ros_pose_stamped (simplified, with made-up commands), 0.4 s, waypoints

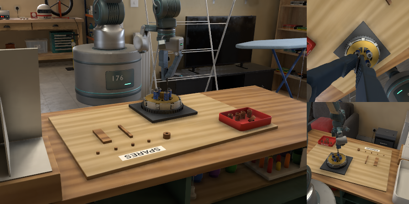R 523 27 161, -1 3 -100, -87 -49 0, 4. Base. Camera 1462 -563 431, -82 47 -32, 49 87 1
pose: {position: {x: 0.5225, y: 0.0267, z: 0.1606}, orientation: {x: -0.863, y: 0.504, z: 0.014, w: 0.010}}
gripper: {position: 0.0036}
base: {forward: 0.0000, left: 0.0000, turn_left: 0.000}

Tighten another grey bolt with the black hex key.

pose: {position: {x: 0.5170, y: 0.0274, z: 0.1594}, orientation: {x: -0.573, y: 0.819, z: 0.008, w: 0.014}}
gripper: {position: 0.0000}
base: {forward: 0.0001, left: 0.0000, turn_left: -0.001}
